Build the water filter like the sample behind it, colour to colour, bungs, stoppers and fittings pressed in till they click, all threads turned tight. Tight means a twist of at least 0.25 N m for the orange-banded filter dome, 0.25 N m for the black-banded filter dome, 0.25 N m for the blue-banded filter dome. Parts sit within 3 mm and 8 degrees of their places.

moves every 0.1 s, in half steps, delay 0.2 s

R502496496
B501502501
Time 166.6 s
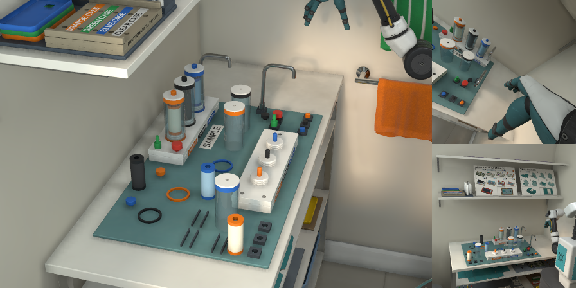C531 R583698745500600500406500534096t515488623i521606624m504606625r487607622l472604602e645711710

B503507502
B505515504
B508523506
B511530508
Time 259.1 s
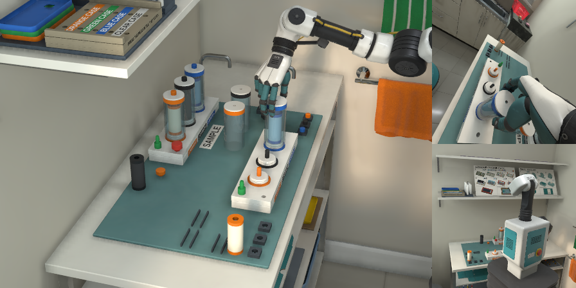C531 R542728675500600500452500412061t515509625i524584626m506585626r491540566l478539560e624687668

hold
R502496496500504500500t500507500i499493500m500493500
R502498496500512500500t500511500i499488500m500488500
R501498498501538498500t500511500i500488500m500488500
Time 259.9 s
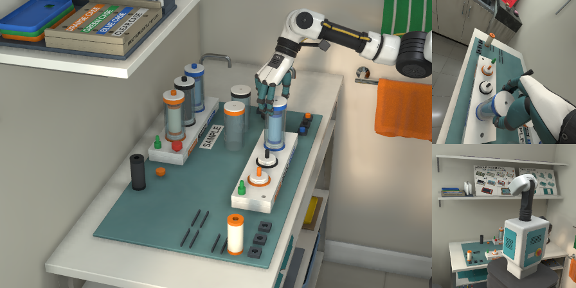C531 R542728674501600500422501437052t515512625i524579626m506580626r491540566l478539559e635692672

R501496498502600501500t503528494i498484497m499483496r500500497
R501496498500602500500i498483497r500500497l500500498
R501496498500608500500t502527494l500500498
R503496499502614501500m500484496r499500497l500500498
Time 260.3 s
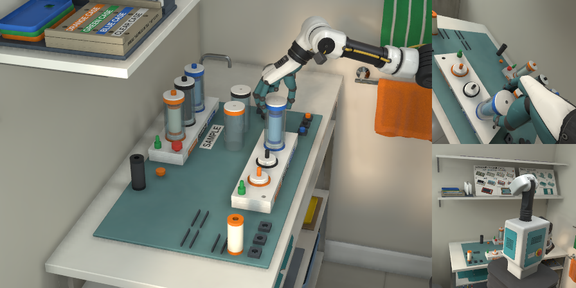C531 R542728675501600500400501492050t516515624i524580625m506580625r491540563l479540556e642698670

R503496499502618501500
R503496499503620499500i499484498r500500497l500501498
R503496499503622499500
R503496499503622499500
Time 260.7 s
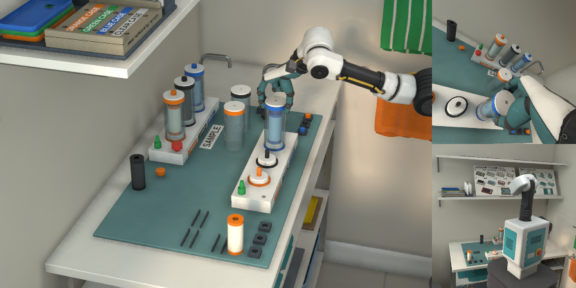C531 R542729675500600499431501572050t516514625i524579625m506580625r490540559l479540554e634708647

R503496499501622498500t501528494r500501498l500501498
R503496499501622498500
R503496499503616499500
R503496497502608501500i498485497r499501499
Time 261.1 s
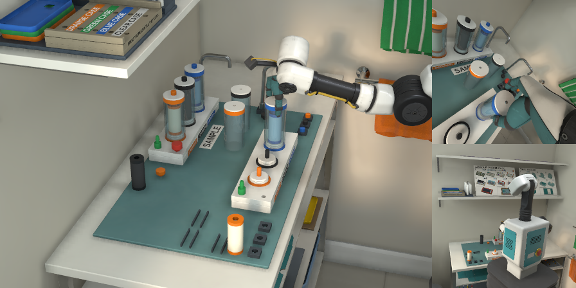C531 R542729675500600499507501600050t516514625i524579626m506579625r490541557l478542552e616701633

R505496498502584501500
R505496498500554500500
R505496498500528500500r500502500
hold
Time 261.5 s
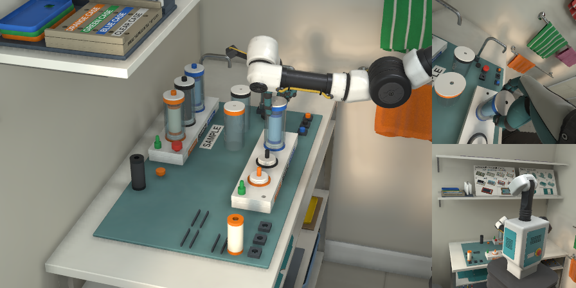C531 R542729675500600500561500579050t516514625i524579625m506579625r490541556l478542551e603688631

hold
hold
R503496497500496500500t500516498i499492499m500492498
Rt500502500i500499500m500499500
R503496497500492500500t500498500i500502500m500502500
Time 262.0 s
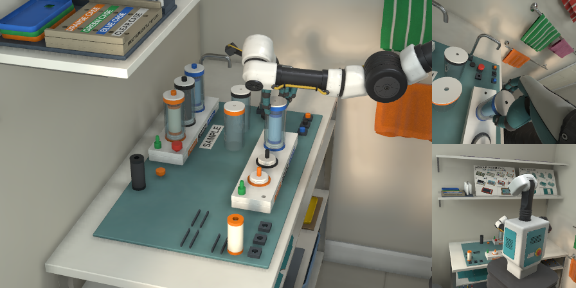C531 R542729675500600500565500576050t516514625i524579625m506579625r490543556l478542551e602686631

R503496499500484500500t499496500i500504500m500504500
R503496499500460500500t499495500i500505500m500506500r500499502l500499501
R503496499500432500500t498496500m500504500r500498504l501498503
R503498499500408500500t499499500i499502500m500501500r500497506l501497504
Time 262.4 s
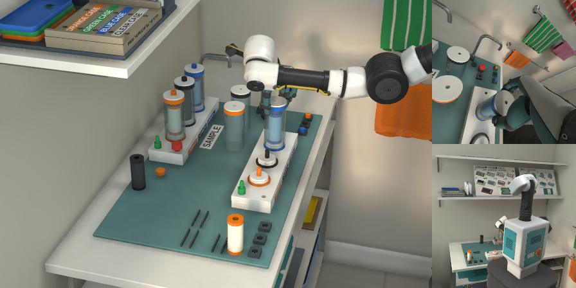C531 R542729675500600499559500581057t516510625i524582625m506582626r490543556l478542551e605690631

R503496499502396501500r500499504l501499505
R503496499502392501500r500500504
R503496497500392500500r500501503l500500502
R503496497500390500500r500500502l500500502
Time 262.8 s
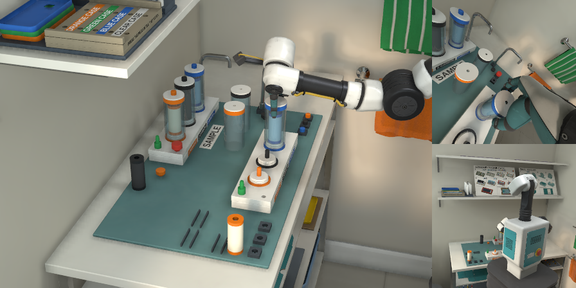C531 R542729675500600500500500600061t515508625i524585626m506585626r490541562l479539556e620704634

R501496498500392500500t500501500r500500502
R501496498500392500500l500500502
R501496498500392500500r500499501
R503496497499390502500r500499501
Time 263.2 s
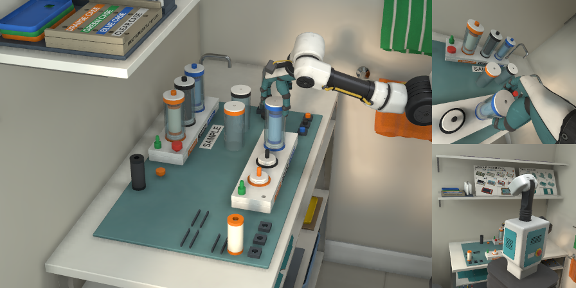C531 R542729675501600500439500579061t515509625i523585626m506585626r490541564l479539558e632708644

R502496496497390501500
R501496498498394499500
R500496500498396499500
R500496500498400499500
